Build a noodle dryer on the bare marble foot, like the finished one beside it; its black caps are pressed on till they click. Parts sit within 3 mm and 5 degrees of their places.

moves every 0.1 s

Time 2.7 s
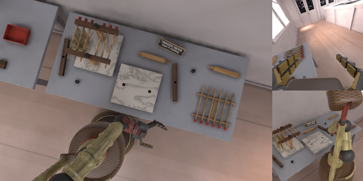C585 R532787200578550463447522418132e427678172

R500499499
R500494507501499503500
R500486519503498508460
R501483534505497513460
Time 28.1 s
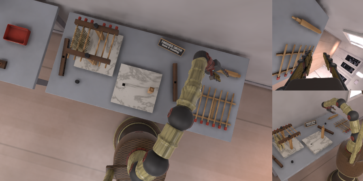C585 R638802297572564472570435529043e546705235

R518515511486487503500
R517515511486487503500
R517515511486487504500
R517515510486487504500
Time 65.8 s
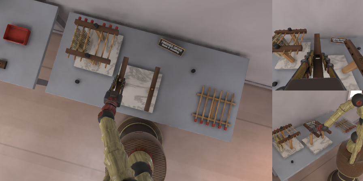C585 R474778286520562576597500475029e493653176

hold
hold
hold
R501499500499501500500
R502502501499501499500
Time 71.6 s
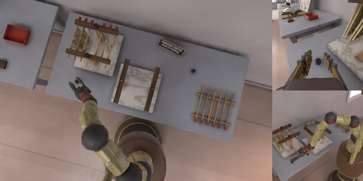C585 R389834290445562556571500571046e456695215

R498517504500501500500
R498517504
R499517501
R500515500
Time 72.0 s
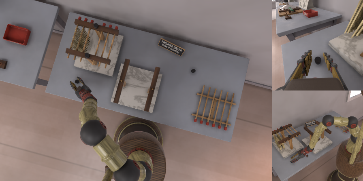C585 R388842291445562556571500570046e453701219

R501513499
R501511499
R501508499
R501504499
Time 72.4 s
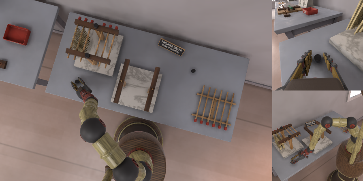C585 R388847291445562556572500570046e452706221

R501501499
hold
R501498499501500500472
hold
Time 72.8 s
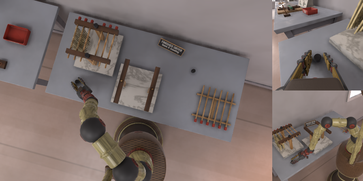C585 R388847291445562557572500570046e451707221

hold
hold
hold
hold
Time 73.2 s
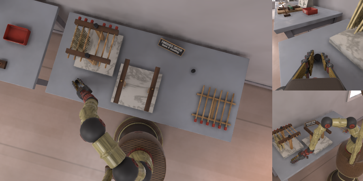C585 R388847291445562557572500570028e451707221

hold
hold
hold
hold
R501486499
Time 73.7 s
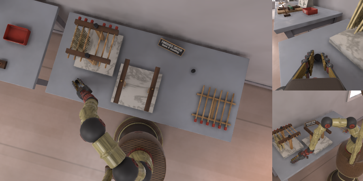C585 R388847291445562557572500570027e451707221

R503473499500501500500
R507459499500503500500
R513454498500504501500
R521452498500506501500
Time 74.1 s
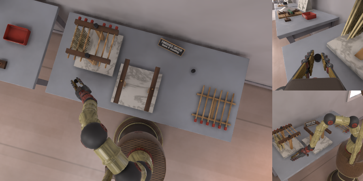C585 R391833291447561558574500568027e456695215

R529453498500507500500
R536456497500507500500
R540459496500507500500
R543462496500508500500
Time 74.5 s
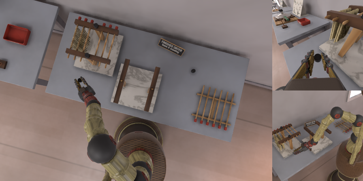C585 R404816290452561563580500560027e467681206

R543462497500508500500
R545464497500508499500
R546466496500507499500
R547467496500508500500
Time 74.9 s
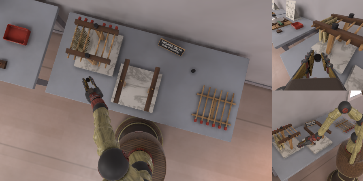C585 R422801288459561567585500552027e480669195

R548467497500508500500
R549468497500508500500
R550470496500508500500
R550471496500508499500
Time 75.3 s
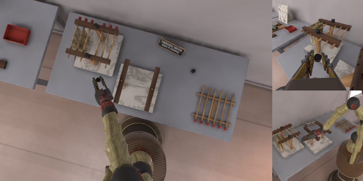C585 R441789287466561571590501543027e492661182

R551472496500508499500
R552474496500508499500
R552477496500508500500
R549485497500507500500
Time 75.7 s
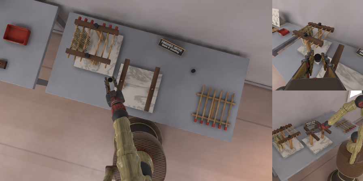C585 R461779285473561574594501533027e500657168

R544493497500506500500
R532500498500505499500
R520501499500504499500
R510501499
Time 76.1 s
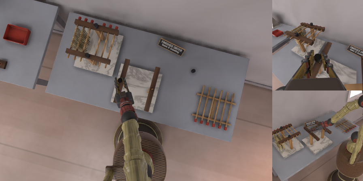C585 R474778285479562576596500527027e502656165

hold
hold
hold
R501501500
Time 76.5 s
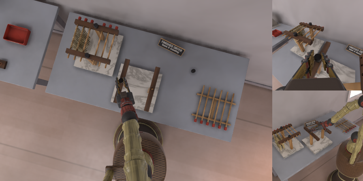C585 R475778285479562576596500526027e503656165

R501504501500501500500
R501507501
R501508500
R502509500
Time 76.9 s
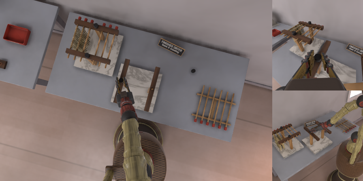C585 R475782285480562576597500526027e502657168

R502510499
R501512499
R501512499
R501510499
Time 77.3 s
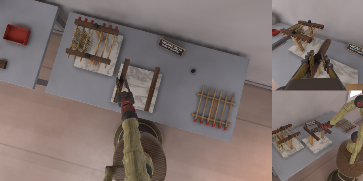C585 R475785286480561577597500526027e501658172

R502511497498500500500
R501507498
R501502498
R501498498
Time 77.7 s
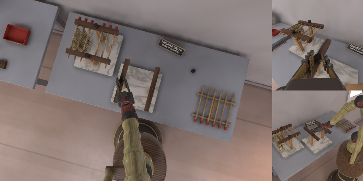C585 R475785286480561576597500526027e501658172

R502495498
R502494497
hold
hold
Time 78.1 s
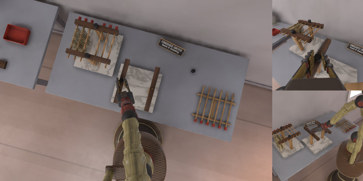C585 R475784285480562576597500526027e501658170

hold
hold
R501499500
R501500499500500500518
R501500499
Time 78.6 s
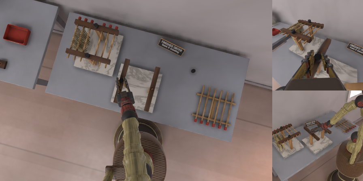C585 R475785285480563575597500526027e501658171

hold
hold
hold
hold
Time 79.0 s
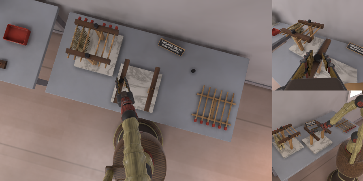C585 R475785285480562575597500526037e501658171

hold
hold
hold
hold
R502488495
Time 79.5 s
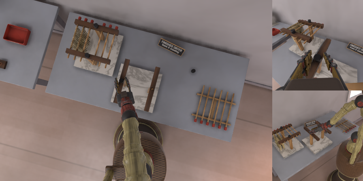C585 R475785285480563575597500526045e501658171

R505476493
R512466492501503500500
R521465493500505500500
R533471499500508500500
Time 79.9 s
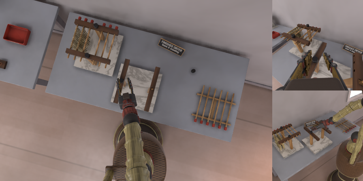C585 R481772283483562577598500521045e504655158

R544481505500510500500
R552493510500512500500
R556500511500512500500
R557505511500512500500
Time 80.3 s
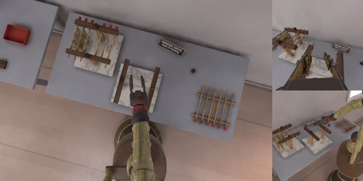C585 R501770287495562578600501506045e504654157

R557508511500512500500
R557510511500513499500
R557511511501513499500
R557513511501512499500
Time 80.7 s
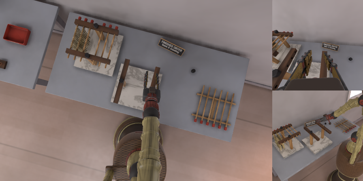C585 R523774292508562578599501489045e505655165

R557514511500512499500
R556515512500512499500
R554515512501513500500
R554517511501513500500
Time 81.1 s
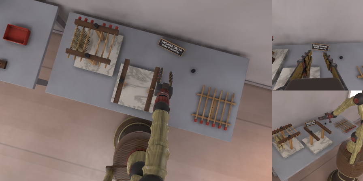C585 R545781297520562576596501473045e510659177

R554518510500512499500
R553520510500512499500
R552521511500512499500
R551522511500512499500
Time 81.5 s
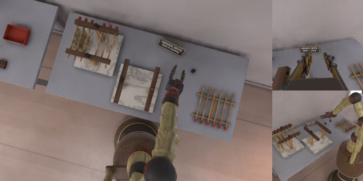C585 R566790302533562571591500458045e518664190

R550524510500512499500
R548527510501513499500
R546530509501513500500
R543533509500512500500
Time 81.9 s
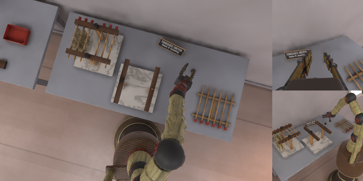C585 R586801307544562565582501443045e527672204

R540536508500512499500
R535540507500512499500
R530544505501512499500
R523545504501511499500
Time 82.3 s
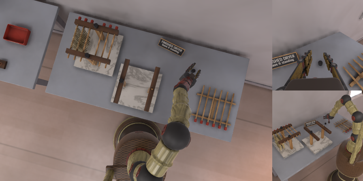C585 R600818311554562557572501431045e536685218

R516545501500511499500
R509536500500508499500
R503524499500506500500
R500511499
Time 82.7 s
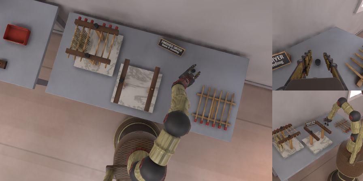C585 R604832311560562551564500423045e539696228

hold
hold
hold
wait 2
R498498499
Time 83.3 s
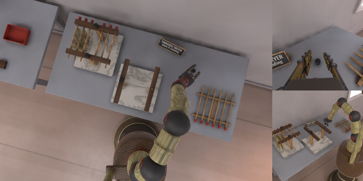C585 R604832311560562551564500423045e539697229

R497498499
hold
hold
hold
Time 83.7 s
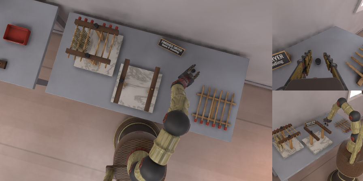C585 R603832311560562551564500423045e539697229

R501505501
R503512502
R504517502
R503517502
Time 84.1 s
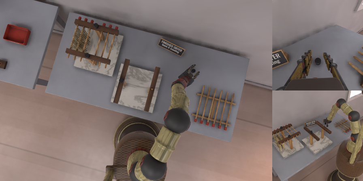C585 R605838312560562551564500423045e541701232

R501516501
R500515499499500500500
R499513499
R499512499
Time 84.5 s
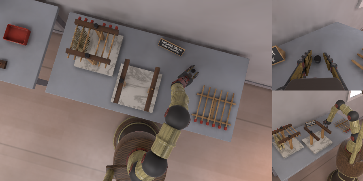C585 R605845313560562550564500423045e542707235

R499508499
R499505498
hold
hold
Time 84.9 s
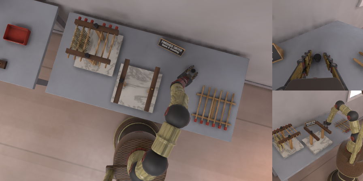C585 R605847312560562550564500423045e543709236

hold
R499498500501500500473
hold
hold
hold
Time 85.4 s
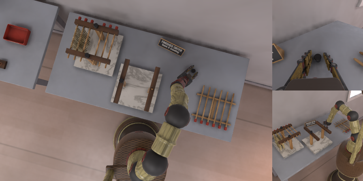C585 R605847313560562550564500423045e543710236

hold
hold
hold
hold
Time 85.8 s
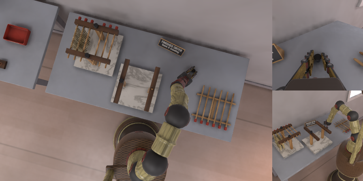C585 R605847313560562550564500423028e543709236

hold
hold
hold
hold
R499486498
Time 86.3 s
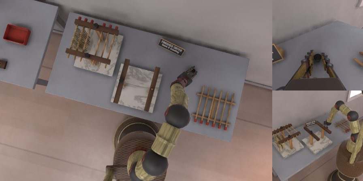C585 R605847313560562550564500423028e543709236

R498473498500499499500
R493459496500495499500
R487454493500491500500
R480451489500487500500
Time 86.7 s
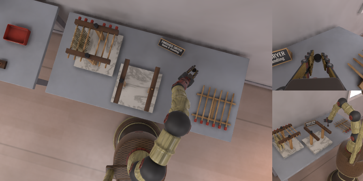C585 R601831311556561556571500429028e540698228

R473453486499485500500
R467457482499484500500
R463459481500484500500
R461462480500483500500
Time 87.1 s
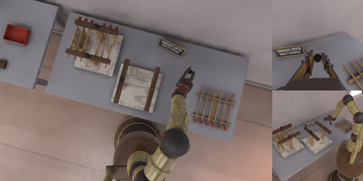C585 R588813304542561567585499447028e534682213

R459464480500483500500
R458465479500483501500
R457466478500484501500
R457467478500483500500
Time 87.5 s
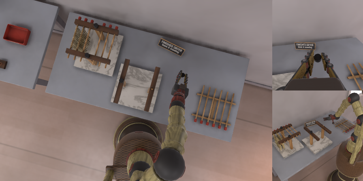C585 R571800296526561574594500467028e526670196

R455469478500483500500
R455469478500483501500
R454471477500483501500
R454472476500483500500
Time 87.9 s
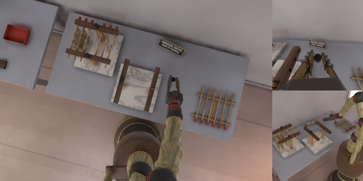C585 R553787287508561579599500490028e518660182

R453473476500483500500
R452475476500483501500
R452479476499483501500
R456486478499484501500
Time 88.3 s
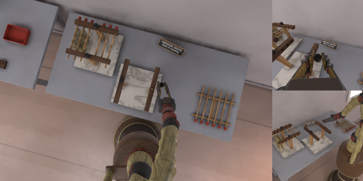C585 R534778277491562578599499512028e510653168

R461493481500485501500
R472500485500489501500
R483503491500493501500
R493502496500496500500
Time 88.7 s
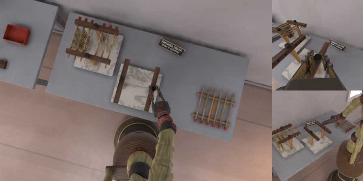C585 R523778272480561576597500525028e508652164

R498501498
R500499498
hold
hold
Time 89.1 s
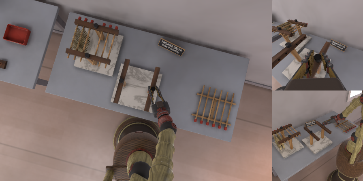C585 R523778272480561576597500526028e508652164

hold
R501499499
hold
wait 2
R500501500500500501500
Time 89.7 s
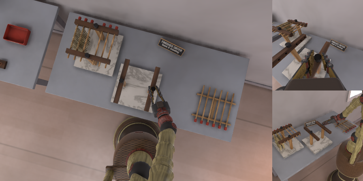C585 R523778272480561576597500526028e508652164

R500504501499500501500
R500506501499500501500
R500507501
R500509500
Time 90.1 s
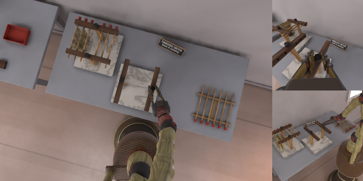C585 R523781273479562575597501526028e510652167

R500510499
R500513498
R501512499
R501510499
